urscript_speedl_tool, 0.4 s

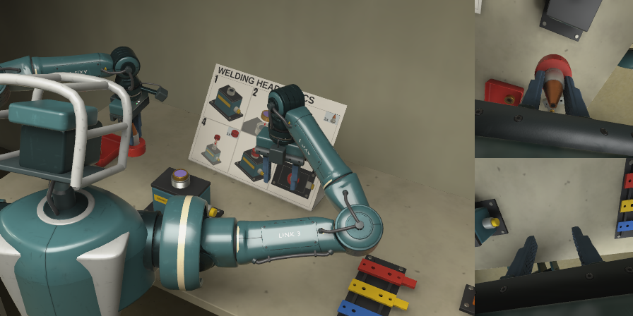R 114 779 982, 1 100 0, 91 -1 -41, 54. L -251 791 1169, 0 100 1, -37 1 -93, 29. Base. Camera 999, 1 59 81, 100 -2 0

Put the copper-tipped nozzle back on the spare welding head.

speedl(in_tool([0.000, 0.000, 0.000, 0.00, 0.00, 0.00]), a=5) # right
rq_move(131) # right
speedl(in_tool([0.227, 0.024, -0.028, 0.00, 0.00, -0.05]), a=5) # left
rq_move(252) # left
set_base([0.000, 0.000, 0.000])
